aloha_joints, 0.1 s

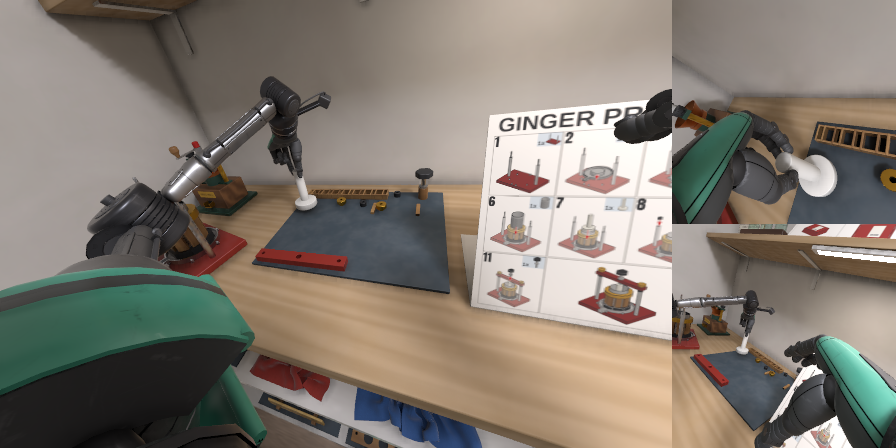R joints 92 62 -48 133 110 -43 20, 375 1 272, -4 64 -77, 49 68 54, 96, tips 15 -12 123, 21 106 124, 4 106 125, -13 107 122, -28 104 102. L joints 86 83 -52 89 51 -98 67, 496 606 135, 0 0 -100, -32 -95 0, 19, tips 16 -32 124, 23 -65 125, 6 -65 125, -9 -40 61, -21 -40 55. Torso joints 159. Base. Head 46 26. Camera 170 66 365, 51 64 -57, 70 -70 -17
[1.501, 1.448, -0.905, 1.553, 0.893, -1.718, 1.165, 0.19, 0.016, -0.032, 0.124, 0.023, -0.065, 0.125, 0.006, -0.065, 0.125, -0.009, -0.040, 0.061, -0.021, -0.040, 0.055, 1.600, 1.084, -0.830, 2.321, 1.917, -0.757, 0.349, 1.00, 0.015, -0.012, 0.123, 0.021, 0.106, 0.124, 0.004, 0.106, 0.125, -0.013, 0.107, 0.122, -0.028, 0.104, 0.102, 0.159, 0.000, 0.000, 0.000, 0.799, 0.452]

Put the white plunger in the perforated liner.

[1.519, 1.514, -0.873, 1.590, 0.930, -1.749, 1.124, 0.04, 0.017, -0.051, 0.117, 0.022, -0.055, 0.122, 0.006, -0.055, 0.121, -0.010, -0.040, 0.059, -0.021, -0.040, 0.053, 1.599, 1.085, -0.829, 2.323, 1.917, -0.756, 0.350, 1.00, 0.015, -0.012, 0.123, 0.021, 0.106, 0.124, 0.004, 0.106, 0.125, -0.013, 0.107, 0.122, -0.028, 0.104, 0.102, 0.159, 0.000, 0.000, 0.000, 0.797, 0.450]
